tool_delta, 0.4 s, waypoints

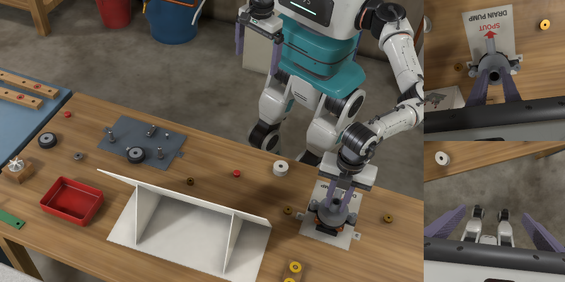R 142 909 1154, 0 100 0, -71 0 70, 128. L 335 1041 714, 0 100 0, 92 0 -39, 27. Base. Camera 2002, 0 74 67, 100 -1 0

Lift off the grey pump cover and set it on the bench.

L500500476500500500490 B500500500
